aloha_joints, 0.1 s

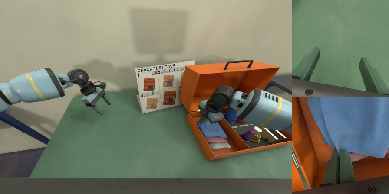R joints 85 60 -79 106 77 -84 123, 455 -322 58, 2 1 -100, -97 -23 -2, 2. L joints 107 49 -99 90 -70 72 111, 506 234 115, -10 -35 -93, -97 26 1, 70. Torso joints 475. Base. Head 0 44. Camera 148 0 549, 72 0 -70, 0 -100 0
[1.859, 0.854, -1.722, 1.567, -1.221, 1.265, 1.943, 0.63, 1.490, 1.044, -1.385, 1.858, 1.343, -1.465, 2.147, 0.02, 0.475, 0.000, 0.000, 0.000, 0.001, 0.769]

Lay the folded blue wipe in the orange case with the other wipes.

[1.859, 0.854, -1.722, 1.567, -1.221, 1.265, 1.943, 0.63, 1.487, 1.035, -1.383, 1.829, 1.340, -1.461, 2.154, 0.04, 0.475, 0.000, 0.000, 0.000, 0.001, 0.770]
